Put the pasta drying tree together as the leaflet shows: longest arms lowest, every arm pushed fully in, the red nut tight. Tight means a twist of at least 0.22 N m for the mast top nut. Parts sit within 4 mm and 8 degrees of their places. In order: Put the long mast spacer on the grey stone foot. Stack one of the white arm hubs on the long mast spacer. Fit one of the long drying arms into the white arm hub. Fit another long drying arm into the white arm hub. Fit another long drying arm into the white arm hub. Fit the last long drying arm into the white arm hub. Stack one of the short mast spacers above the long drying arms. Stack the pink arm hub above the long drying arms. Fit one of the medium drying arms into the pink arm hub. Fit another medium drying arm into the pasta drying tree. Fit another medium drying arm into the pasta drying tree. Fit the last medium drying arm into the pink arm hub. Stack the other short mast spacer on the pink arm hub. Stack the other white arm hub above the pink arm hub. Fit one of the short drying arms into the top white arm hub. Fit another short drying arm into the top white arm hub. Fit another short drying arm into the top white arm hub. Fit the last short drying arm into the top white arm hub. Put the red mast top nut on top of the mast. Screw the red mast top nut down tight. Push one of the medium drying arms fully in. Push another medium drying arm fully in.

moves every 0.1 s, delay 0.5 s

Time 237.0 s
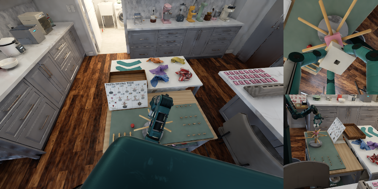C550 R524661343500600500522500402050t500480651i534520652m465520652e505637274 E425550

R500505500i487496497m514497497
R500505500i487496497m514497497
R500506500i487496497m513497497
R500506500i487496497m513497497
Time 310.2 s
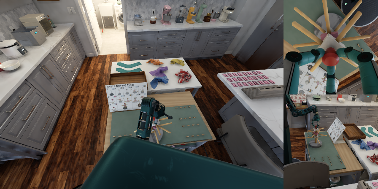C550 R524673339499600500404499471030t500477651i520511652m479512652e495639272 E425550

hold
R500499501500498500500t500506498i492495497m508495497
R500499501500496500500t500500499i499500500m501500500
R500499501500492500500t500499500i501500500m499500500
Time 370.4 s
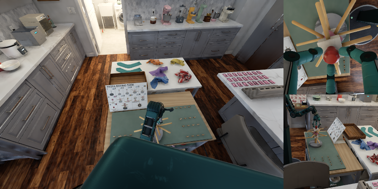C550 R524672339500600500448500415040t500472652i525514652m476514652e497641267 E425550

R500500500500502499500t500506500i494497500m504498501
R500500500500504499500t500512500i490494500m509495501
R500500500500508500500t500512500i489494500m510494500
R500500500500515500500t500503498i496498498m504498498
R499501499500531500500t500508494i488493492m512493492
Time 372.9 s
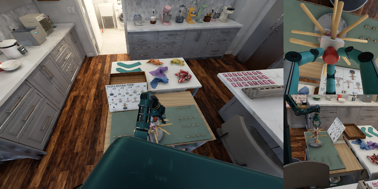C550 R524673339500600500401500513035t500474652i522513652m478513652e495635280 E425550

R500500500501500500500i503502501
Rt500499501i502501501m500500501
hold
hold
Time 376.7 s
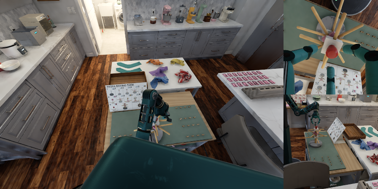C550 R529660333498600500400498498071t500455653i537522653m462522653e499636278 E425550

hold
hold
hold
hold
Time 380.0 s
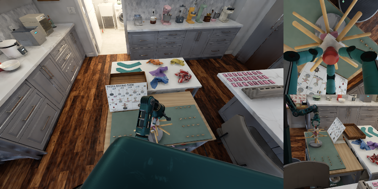C550 R524673339500600500403500477042t500470652i526515652m475514652e495638274 E425550

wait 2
Rt500502500i498499500m502499500
Rt500504500i496498500m504498500
R500500500500499499500
Rt500504500i496498500m504498500
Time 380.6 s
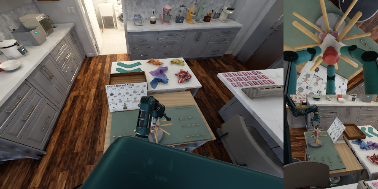C550 R524673339500600500403500477046t500469652i527516652m473515652e495638274 E425550

R500500500500499500500t500504500i496498500m504498500
R500499500500498500500t500504500i496498500m504498500
R500499500500497500500t500504500i496498500m501499500
R500500500500497500500t500504498i493496497m507496497
R500500500500497500500t500515493i480488489m521488489
R500500500500496500500t500525487i468482478m532481478
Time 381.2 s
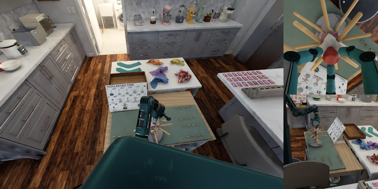C550 R524673339501600500403501476036t500474652i523513652m477513652e495638274 E425550

R500500500500496500500t500527485i465480475m535480475
R500499500500496500500
R500499500500496500500
R500499500500496500500m533481476
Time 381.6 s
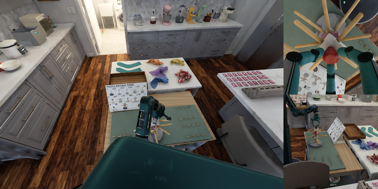C550 R524673339500600500404500472032t500476652i521512653m479512652e495639274 E425550

R500499500500496500500
R500499500500496500500
R500499500500495500500
R500499500500495500500
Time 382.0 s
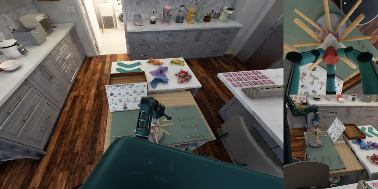C550 R524673339500600500405500467029t500477651i520511652m480511652e495639273 E425550

hold
hold
hold
hold
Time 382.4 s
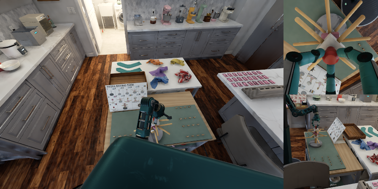C550 R524673339500600500407500464029t500477651i520511652m480511652e495639273 E425550

hold
R500498500
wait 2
R500498500501497500500
R500498500501496500500
R500498500500495500500
R500498500500495500500
R500498500500496500500
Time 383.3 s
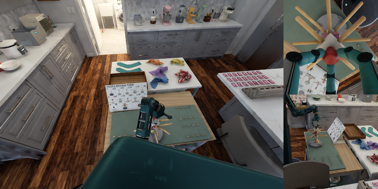C550 R524673339500600500408500461029t500477651i520511652m480511652e495639272 E425550

R500498500500496500500
R500498500500495500500
R500498500500495500500
hold
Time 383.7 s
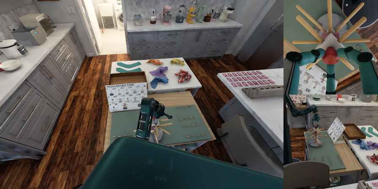C550 R524673339500600500410500457029t500477651i520511652m480511652e495640272 E425550

hold
hold
hold
Rt500514494i481489490m518489490
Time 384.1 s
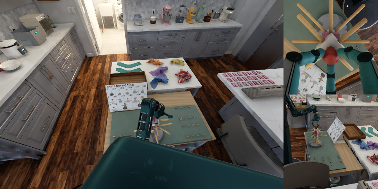C550 R524673339500600500412500453029t500477651i520511652m480511652e495640271 E425550

R500498500500500500500t500500499i499500500m501500500
Rt500499500i501500500m499500500
R500499500500500500500t500499500i501501500m499501500
Rt500499500i501500500m499501500
R500499500t500498499i501501499m498501499
R500491499500501500500t500490500i508505499m492505499
R500483499501502500500t500485501i514508499m487507500
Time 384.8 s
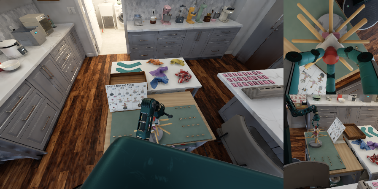C550 R524673339500600500411500453033t500475651i522513653m479512652e495640272 E425550

R501478497503501500500t500481501i516509500m484509501
R503476492504499500500t500481501i516509501m483510501
R507475481506496500500t500482500i516509500m483510500
R511474471509494500500
R515474462510493499500t500494500i507504500
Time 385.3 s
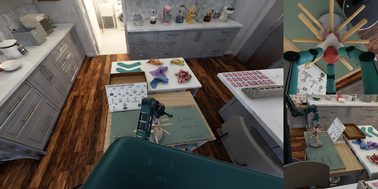C550 R524670339500600500411500454044t500469651i526515652m474515652e495639272 E425550

R516474458509493498500
R515477460508494497500
R513481465507496497500
R510486474505497497500
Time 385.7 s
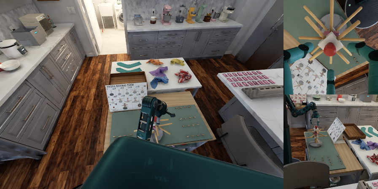C550 R526661336500600506412503453084t500448653i543525653m457525653e496640270 E425550

R507490482503498498500
R503494491
R501498497500500499500
R500500500
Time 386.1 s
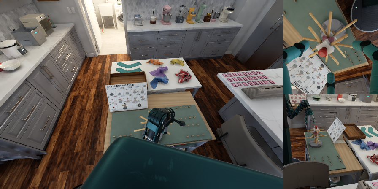C550 R532650319502598522418514445099t500442653i550529653m450529652e498645256 E425550

hold
hold
hold
hold
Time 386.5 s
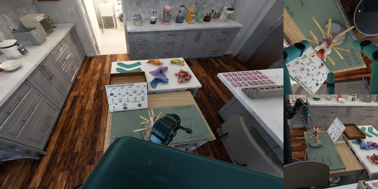C550 R535646312504596526419518444099t500442653i550529653m450529652e498646253 E425550

R501501500
hold
hold
hold
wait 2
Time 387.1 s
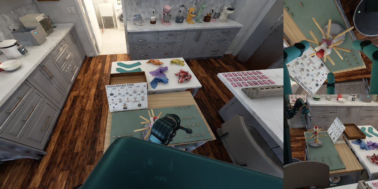C550 R535646312505596526419519444099t500442653i550529653m450529652e498646253 E425550

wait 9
R496503509498500501500t500503500i498499500m503498500
R492506520496500502500t500509500i493496500m508496500
R488511532494500503500t500512500i490494500m511494500
R485514540492500503500t500511500i490494500m511494500
R483519545491500503500t500511500i490494500m510494500
R483524544490501502500t500512500i490494500m510494500
R486531535490501501500t500512500i489494500m510494500
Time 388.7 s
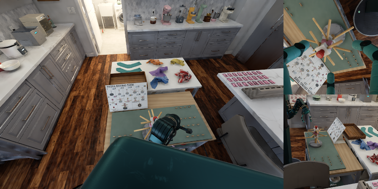C550 R534647315504597524419517444096t500444653i549529653m451528652e498645256 E425550

R490534525491501500500t500503499i496498499m503498499
R495533513494501500500t500512496i484491495m516491495
R498528504t500503500i497498500m503498500
R500522499500500500500t500508499i491495498m509495498
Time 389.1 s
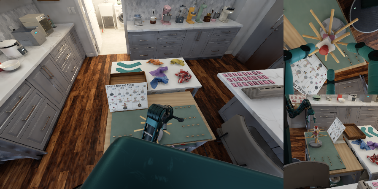C550 R528654330500599512419507442068t500458653i538522653m464521652e498641268 E425550

R500515499t500516495i481489492m518490492
R500508500t500497501i503501501m496502502
Ri507504503
Rt500491503i509505504m491505504
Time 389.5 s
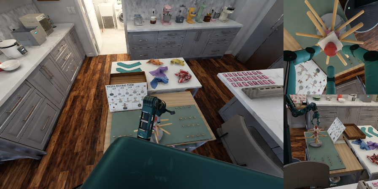C550 R524667339499600500418499443042t500470651i525515651m476514650e496640271 E425550

Ri505503502
Rt500499500i501501500m499501500
hold
Rt500501499
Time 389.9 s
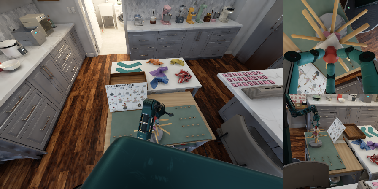C550 R524672340499600501418500443034t500474651i522512650m478512650e496640271 E425550

R500499499t500501500
hold
hold
hold
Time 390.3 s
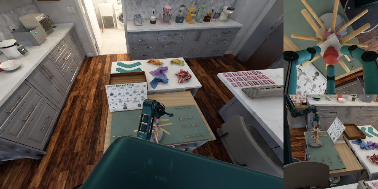C550 R524673339499600500418500443048t500468653i528516653m472516653e496640270 E425550

hold
hold
hold
hold
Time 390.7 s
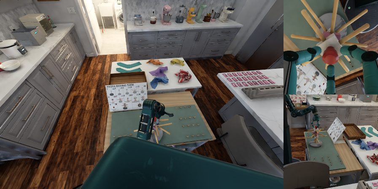C550 R524673339499600501418500443046t500469652i527516653m473516653e496640270 E425550

hold
hold
hold
hold
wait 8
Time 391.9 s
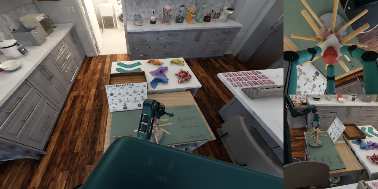C550 R524673339499600500418500443046t500469652i527516653m473516653e496640270 E425550

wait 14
R500500500499500499500t500504500i497498500m504498500
Rt500505500i496497500
Rt500505500m504497500
Rt500505500i496497500m505497500
R500500500500499500500t500505500i496497500
R500500500500498500500t500502500i496497500m505497500
R500500500500497500500t500499500i498499500m500500499
R500500500500496500500t500512495i486492493m515491493
R500500500500496500500t500523489i474485484m527484483
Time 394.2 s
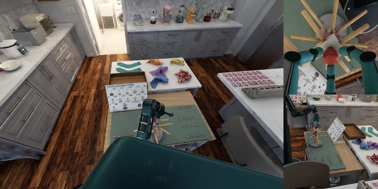C550 R524673339500600500418500443037t500474652i524514653m477514653e496640270 E425550

R500500500500496500500t500527486i469482479m532482479
R500499499500496500500t500523489i473484483m527484483
R500499499500496500500t500525487i470483480m530482480
R500499499500496500500t500527485i467481477m533481477
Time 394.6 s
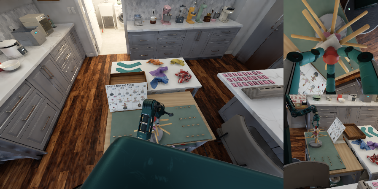C550 R524673339500600500420500441034t500475653i521512653m478513653e496640270 E425550

R500499499500496500500t500529484i466480475m534480475
R500499499500496500500
R500499499500496500500
R500499499500496500500
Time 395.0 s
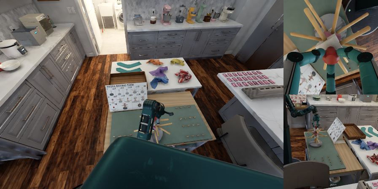C550 R524673339500600500423500436029t500478652i520512652m480512652e496641269 E425550

R500499499500496500500
R500499499500496500500
R500499499500496500500
hold
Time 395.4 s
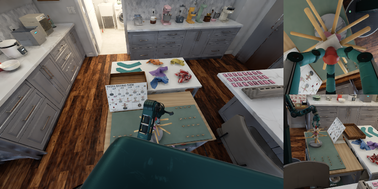C550 R524673339500600499426500432029t500478652i520512652m480512652e496641268 E425550

hold
R500499499500501500500
R500499499500503500500
R500499499500505500500
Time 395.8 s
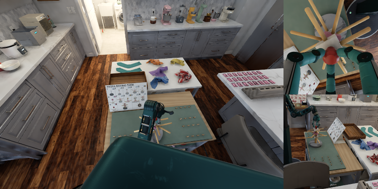C550 R524673339500600499430500429029t500478652i520511652m480512652e496641268 E425550

R500499499500505500500
R500499499500504500500
R500499499500503500500
R500499499500504500500
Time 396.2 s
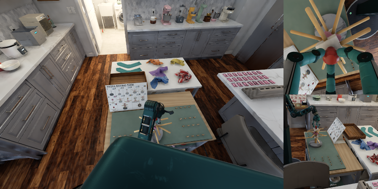C550 R524673339500600500430500429029t500478652i520511652m480512652e496641268 E425550

R500499499500504500500
hold
hold
R500499499500502500500
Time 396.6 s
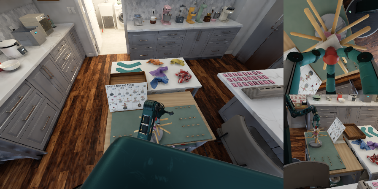C550 R524673339500600500425500433029t500478652i520511652m480512652e496641269 E425550

R500499499500504500500
R500499499500504500500
R500499499500504500500
hold
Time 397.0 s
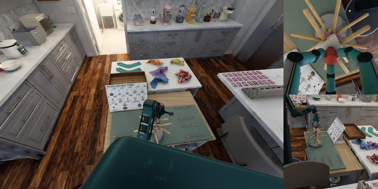C550 R524673339500600500423500436029t500478652i520511652m480512652e496641269 E425550

hold
R500499499500502500500
R500499499500503500500
R500499499500504500500
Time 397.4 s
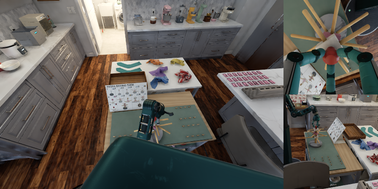C550 R524673339500600500421500439029t500478652i520511652m480512652e496641269 E425550

R500499500500504500500
hold
hold
Rt500522489i473484483m527484484
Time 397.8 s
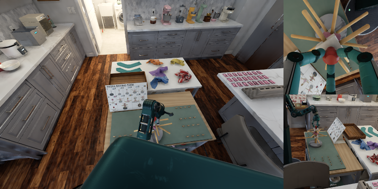C550 R524673339500600500420500440029t500478652i520511652m480512652e496641269 E425550

R500499499500501500500t500508497i490494496m510494496
R500499499500500500500t500499500i501500500m499500500
Rt500499500
Rt500498500i501501500m499500500
R500498500i502501500m499501500
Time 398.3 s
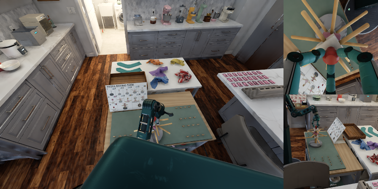C550 R524673339500600500419500442029t500478652i520511652m480512652e496640270 E425550

R500490500500499500500t500495500i505503500m496502500
R500482499500497500500t500489500i510506500m490506500
R503478493501497500500t500484500i513508500m487508500
R507479484t500482500i515509500m485509500
R512485469t500482500i516509500m484509500
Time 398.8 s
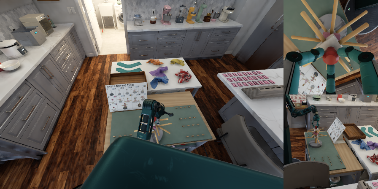C550 R524673339500600500419500441035t500475653i522512652m477513653e496640270 E425550

R517490456500501501500t500484500i515509500m485509500
R519494452499502501500
R517496456499502500500
R513498467
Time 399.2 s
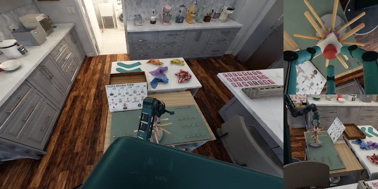C550 R525665337501600501421501439059t500462653i532519653m467519653e497640270 E425550

R509499477498501499500t500499500
R504500489
R501500496499501500500
hold
